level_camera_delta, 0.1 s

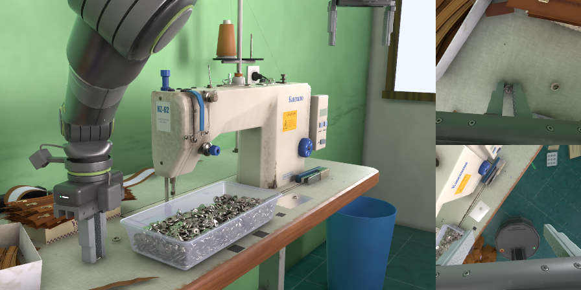R 312 -40 985, 0 100 0, 100 0 5, 110. L -193 300 632, 0 100 0, 38 0 93, 13. Camera 313, 0 20 98, 100 -1 0

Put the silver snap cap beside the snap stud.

R500500500500500500500 L500483492500502501494
